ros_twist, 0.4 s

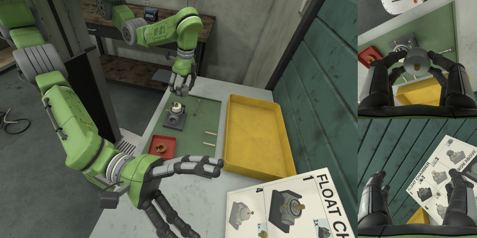R 671 -357 293, 99 -1 11, 9 -59 -80, 126, tips 18 -74 147, 18 74 147, -18 74 147, -18 -74 147. L 442 85 159, 0 1 -100, 20 98 1, 40, tips 19 27 146, 18 -29 146, -18 -29 146, -18 28 146. Base. Camera 657 -460 591, -26 64 -72, 90 43 7

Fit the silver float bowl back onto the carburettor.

right_twist: {linear: {x: -0.001, y: -0.001, z: 0.000}, angular: {x: 0.00, y: 0.00, z: 0.00}}
right_gripper: {position: 0.126}
right_thumb: {thumb_x: 0.000, thumb_y: 0.000, thumb_z: 0.000}
right_index: {index_x: 0.000, index_y: 0.000, index_z: 0.000}
right_middle: {middle_x: 0.000, middle_y: 0.000, middle_z: 0.000}
right_ring: {ring_x: 0.000, ring_y: 0.000, ring_z: 0.000}
left_twist: {linear: {x: 0.004, y: -0.099, z: -0.016}, angular: {x: 0.01, y: 0.00, z: 0.81}}
left_gripper: {position: 0.025}
left_thumb: {thumb_x: 0.000, thumb_y: 0.000, thumb_z: 0.000}
left_index: {index_x: 0.000, index_y: 0.000, index_z: 0.000}
left_middle: {middle_x: 0.000, middle_y: 0.000, middle_z: 0.000}
left_ring: {ring_x: 0.000, ring_y: 0.000, ring_z: 0.000}
cmd_vel: {linear: {x: 0.000, y: 0.000}, angular: {z: 0.000}}
